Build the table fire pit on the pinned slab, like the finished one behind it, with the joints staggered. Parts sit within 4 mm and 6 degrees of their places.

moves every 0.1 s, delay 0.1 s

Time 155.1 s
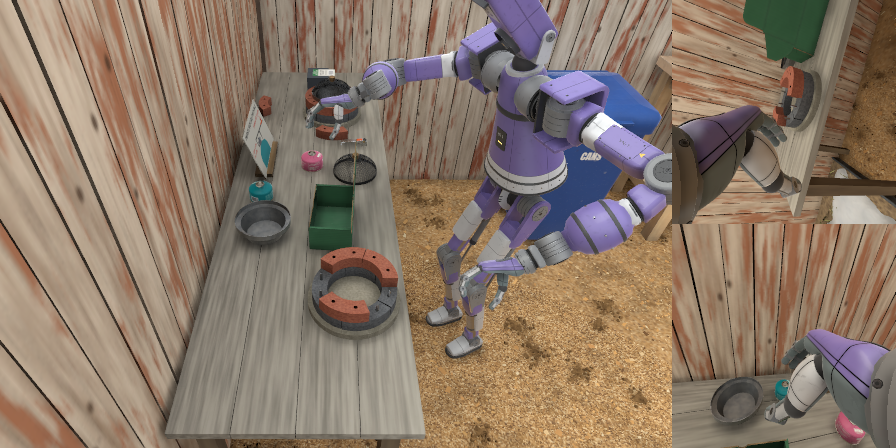C542 R489693580459584465415479548069t515504624i521588626m504589625r488590622e555679655 L596739445462579451588515456061t515491625i521415626m504415626r488414622e692657465

R494519552499513501500e516503529
R494519550499512501500e516502527
R495521550500513501500e517502526
R497521550499513501500e517501524
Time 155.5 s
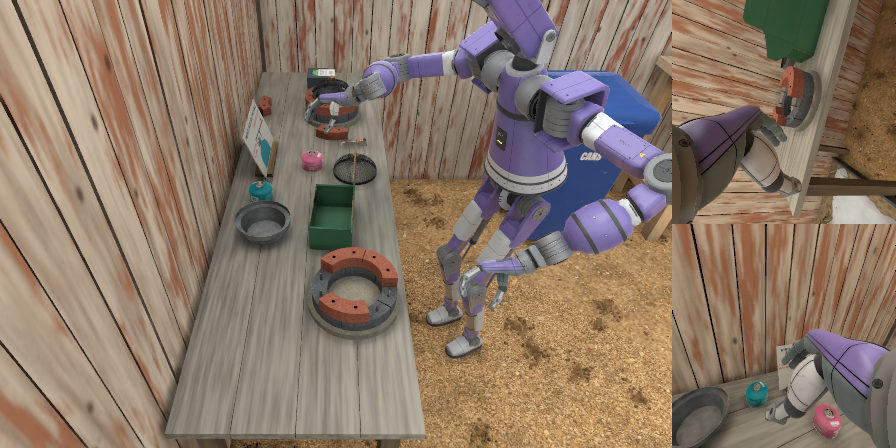C542 R486701602452583472426478564069t515504624i521588626m504589625r488590622e562680668 L596739445462579451588515456061t515491625i521415626m504415626r488414622e692658465

R498522550499513501500e517500523
R498523549500513501500e517499520
R499524549500513501500e516499518
R501524547499513501500e515498517
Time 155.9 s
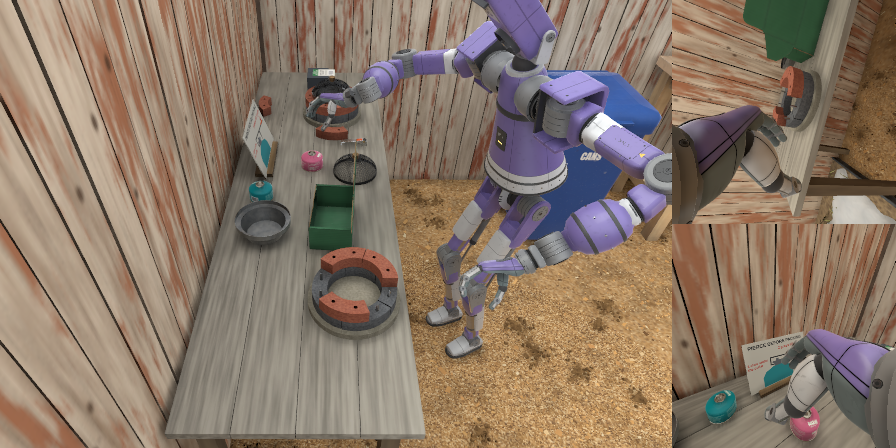C542 R485712627445582482442478578069t515504624i521588626m504589625r488590622e570679677 L596739445462579451588516456061t515491625i521415626m504415626r488414622e692657465

R502527549499513501500
R502525548500513502500
R504527547500513501500
R505527547500513501500
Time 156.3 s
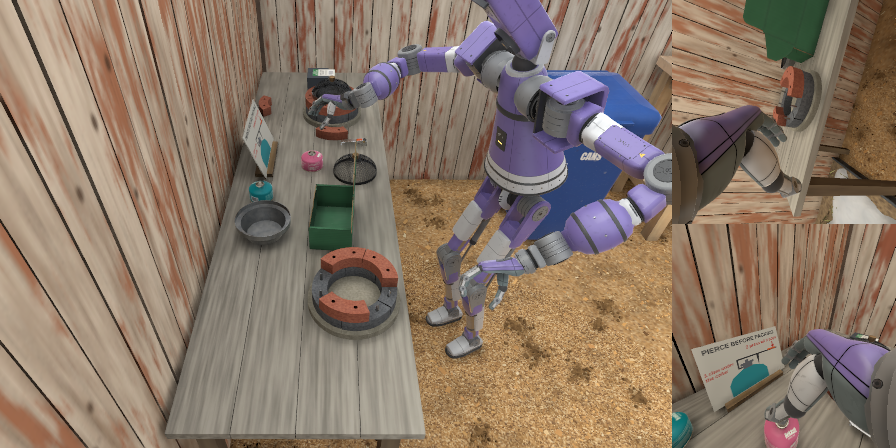C542 R485722645441581491457478587069t515504624i521588626m504589625r488590622e576679683 L596739445462579451588515456061t515491625i521415626m504415626r488414622e692658465

R507527547500513501500
R508528546499513501500
R509529546499513502500
R511528544500513502500
